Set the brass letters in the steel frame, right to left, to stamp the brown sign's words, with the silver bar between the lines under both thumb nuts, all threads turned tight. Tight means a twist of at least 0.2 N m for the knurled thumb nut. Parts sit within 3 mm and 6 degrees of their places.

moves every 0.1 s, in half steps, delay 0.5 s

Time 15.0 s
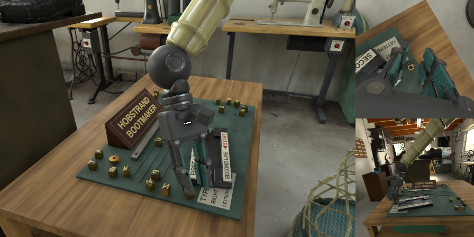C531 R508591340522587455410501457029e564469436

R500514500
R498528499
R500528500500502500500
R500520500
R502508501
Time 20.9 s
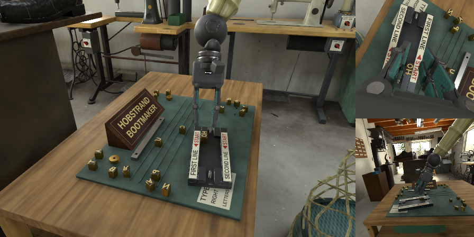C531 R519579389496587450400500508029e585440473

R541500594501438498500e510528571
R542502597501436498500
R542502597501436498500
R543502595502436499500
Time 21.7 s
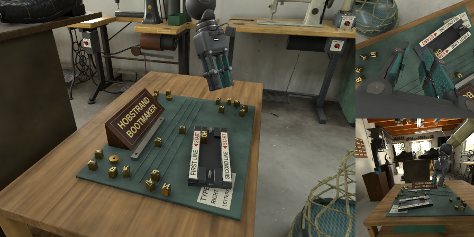C531 R533568423531587461422499437029e593444501

R528590566502456499500e473544513
R521590545502468499500e470546504
R513570528502480501500e475536499
R507536512502490501500
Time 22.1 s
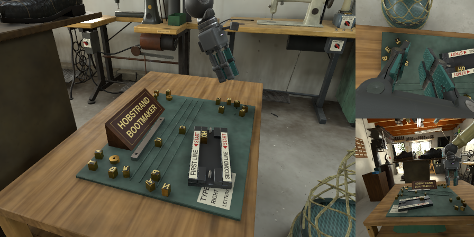C531 R542570443545587479458500409029e595447510

R503512503
hold
hold
R501516498
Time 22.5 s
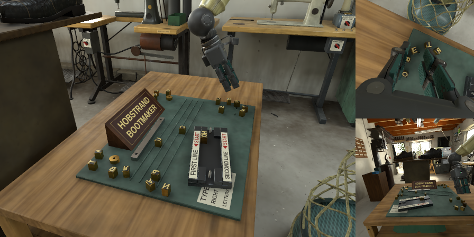C531 R547587456550586493486500401029e590456512

R501530498498502499500
R500528500
R499518502
R500508500
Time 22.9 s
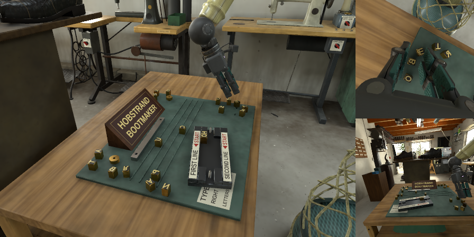C531 R548590457550586495489500401029e589457512

hold
hold
R500500500500500500483
hold
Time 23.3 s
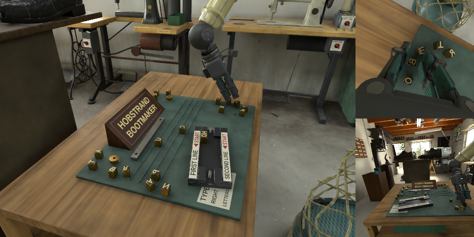C531 R548595456550586494488500401029e587460512

hold
hold
hold
R501498498500500500494
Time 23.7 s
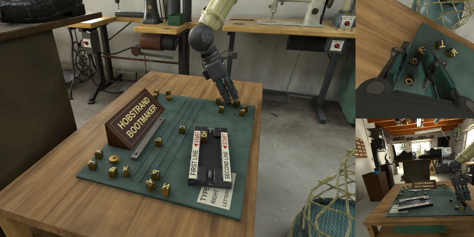C531 R548596457550586494488500401029e587460512

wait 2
R500500500
R500492500
R500476500
R498462493502496501500
R495454482502488501500e506478487
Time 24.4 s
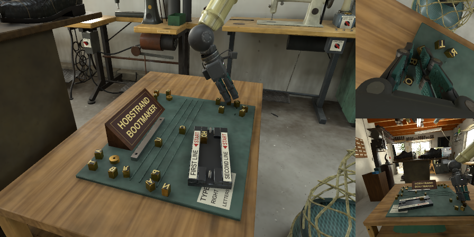C531 R548596456550586494488500401017e587460511

R485456463500476500500
R473464439500462500500
R465476416500446500500
R459488400500436500500e443510397
R456496395500432500500e443518391
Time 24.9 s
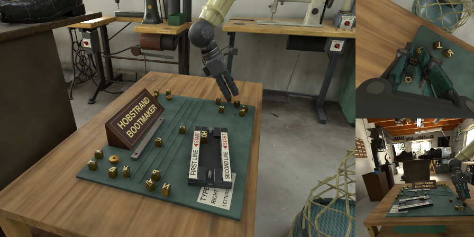C531 R548590456550587495490500401017e589456510

R455500392500430500500e448520386
R455500392500430500500e456518386
R457500391500430500500e464518391
R457500393499430502500e471518395
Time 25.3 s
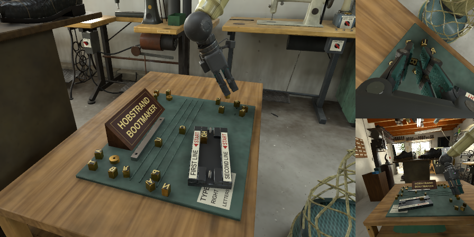C531 R543584444549587508516500401017e583454499

R455502392499430502500e479518397
R457506399499434502500e484518406
R460510410499440502500e487520420
R470510429499454502500e492516440
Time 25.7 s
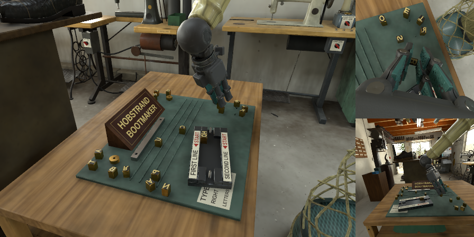C531 R532583418538586534568499427017e570460469

R481510455499470502500
R490508476498482501500
R496504493
hold
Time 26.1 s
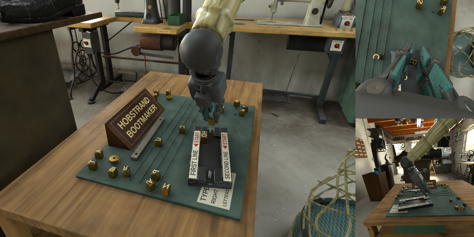C531 R522584396517586548595499469017e566464448

hold
hold
R499514502
R499526502502500499500
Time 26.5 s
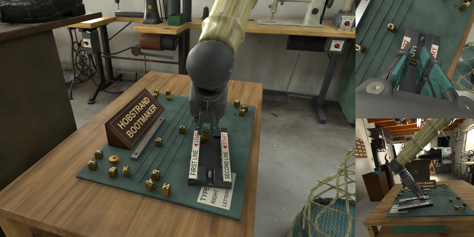C531 R519586387506587550599500489017e565466443

R499528502
R500522500
R499514504499500502500
R496508507
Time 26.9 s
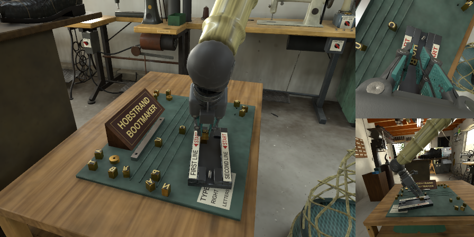C531 R519586387506587549599500489017e565466443

R496506505
R499506502
hold
hold
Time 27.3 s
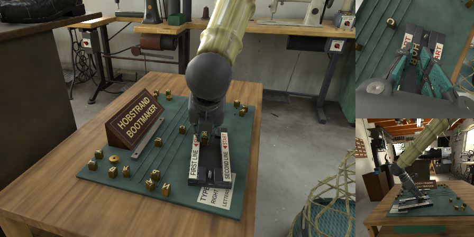C531 R519591387507586550599499489017e564469441

R500500500500500500510
R501500498500500500509e497506503
hold
hold
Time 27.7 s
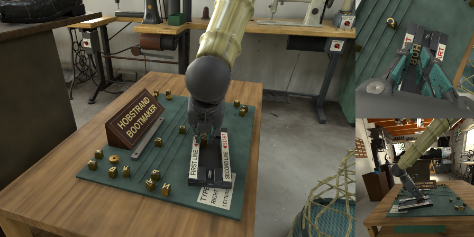C531 R518593388506586550599500489017e564470441

hold
hold
hold
R500484500
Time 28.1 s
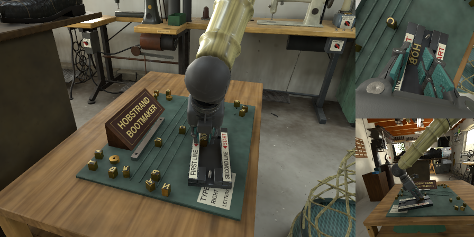C531 R518593388506586550599499489026e563470442

R501468502500500500503
R508460517500502500500
R514462533500506500500
R522472562500510500500e516468556
R534484588500514500500e516470577
R540492604500516500500e520470584
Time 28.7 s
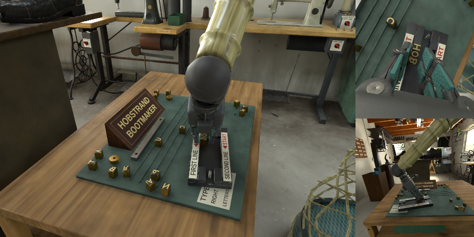C531 R518591388506586550599500489026e564468442

R543496609501518498500e524470585
R543498607501518498500e527474584
R541502607501516498500e527478582
R542510605500516500500e526486578
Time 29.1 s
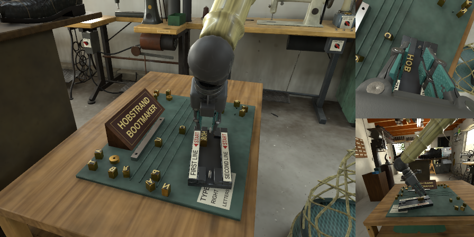C531 R522584398508586550599500484029e568460454

R538520597502516501500e522494570
R528530572502512499500
R519532545501508498500
R509520519
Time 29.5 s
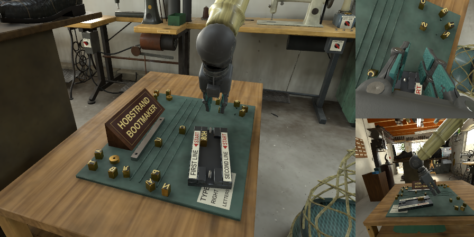C531 R531584421515587548596500471029e574455472

R503506505
hold
hold
R499514502
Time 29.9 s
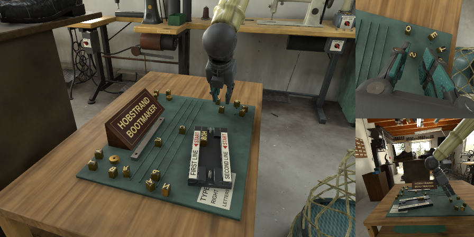C531 R538588438519586547593500463029e577454482

R499528502
R498528499
R499520498e491516502
hold
